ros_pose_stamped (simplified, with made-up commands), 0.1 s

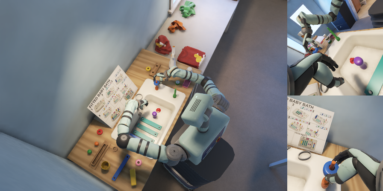R 570 -163 202, 2 47 -88, 100 0 3, 37, tips 13 14 104, 18 64 106, 4 63 105. L 500 61 174, -1 0 -100, -1 100 0, 30, tips 12 -18 104, 18 -60 105, 3 -60 105. Base. Camera -29 454 1597, 37 -29 -88, -71 -70 -8
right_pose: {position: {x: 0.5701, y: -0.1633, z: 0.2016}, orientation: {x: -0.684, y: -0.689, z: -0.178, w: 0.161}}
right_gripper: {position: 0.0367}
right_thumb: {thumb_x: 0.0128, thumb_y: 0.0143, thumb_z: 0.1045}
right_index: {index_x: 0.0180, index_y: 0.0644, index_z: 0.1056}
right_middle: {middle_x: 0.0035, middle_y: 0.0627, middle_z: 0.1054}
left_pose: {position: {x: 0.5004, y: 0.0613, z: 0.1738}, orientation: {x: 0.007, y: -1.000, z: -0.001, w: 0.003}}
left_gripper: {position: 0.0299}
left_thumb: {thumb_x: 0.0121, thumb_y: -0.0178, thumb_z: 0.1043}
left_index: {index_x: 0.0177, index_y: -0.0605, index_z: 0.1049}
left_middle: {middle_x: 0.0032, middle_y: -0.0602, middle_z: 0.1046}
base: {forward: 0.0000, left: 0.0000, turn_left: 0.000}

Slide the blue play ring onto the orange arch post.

right_pose: {position: {x: 0.5694, y: -0.1636, z: 0.1747}, orientation: {x: -0.684, y: -0.689, z: -0.178, w: 0.161}}
right_gripper: {position: 0.0221}
right_thumb: {thumb_x: 0.0137, thumb_y: 0.0281, thumb_z: 0.1023}
right_index: {index_x: 0.0177, index_y: 0.0551, index_z: 0.1043}
right_middle: {middle_x: 0.0035, middle_y: 0.0581, middle_z: 0.1043}
left_pose: {position: {x: 0.5054, y: 0.0749, z: 0.1845}, orientation: {x: 0.059, y: -0.998, z: 0.003, w: 0.011}}
left_gripper: {position: 0.0526}
left_thumb: {thumb_x: 0.0126, thumb_y: -0.0050, thumb_z: 0.1043}
left_index: {index_x: 0.0177, index_y: -0.0738, index_z: 0.1049}
left_middle: {middle_x: 0.0032, middle_y: -0.0741, middle_z: 0.1046}
base: {forward: 0.0000, left: -0.0001, turn_left: 0.000}
